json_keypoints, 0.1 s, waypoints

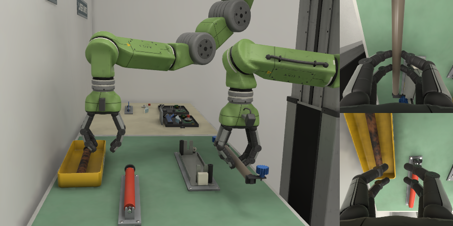R 544 30 100, 1 -1 -100, -100 7 -1, 33, tips 19 -25 146, 18 25 146, -18 25 147, -18 -25 147. L 220 167 88, 0 0 -100, 100 -8 0, 12, tips 18 14 145, 18 -14 145, -18 -14 145, -18 14 145. Base. Camera 544 993 377, -18 -96 -19, -98 18 2
{"right": {"points": [543.3, 31.2, 219.6, 570.6, 27.7, 99.8, 517.5, 31.3, 99.4], "thumb": [18.8, -24.6, 146.0], "index": [18.4, 24.6, 146.2], "middle": [-18.4, 25.1, 147.0], "ring": [-18.4, -24.7, 146.6]}, "left": {"points": [220.3, 167.4, 208.3, 236.3, 166.1, 88.3, 204.2, 168.7, 88.3], "thumb": [18.4, 14.4, 145.4], "index": [18.4, -13.8, 145.4], "middle": [-18.4, -13.7, 145.2], "ring": [-18.4, 14.5, 145.3]}, "base": [0.0, 0.0, 0.000]}

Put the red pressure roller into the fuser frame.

{"right": {"points": [510.4, 95.0, 219.6, 537.0, 92.1, 99.6, 483.6, 95.1, 99.6], "thumb": [18.8, -24.7, 146.0], "index": [18.4, 24.3, 146.2], "middle": [-18.4, 25.0, 147.0], "ring": [-18.4, -24.5, 146.2]}, "left": {"points": [220.1, 166.5, 208.8, 230.3, 166.1, 88.8, 210.3, 167.6, 88.8], "thumb": [18.4, -9.7, 133.2], "index": [18.4, 23.1, 122.5], "middle": [-18.4, 22.3, 123.5], "ring": [-18.4, -21.4, 123.6]}}
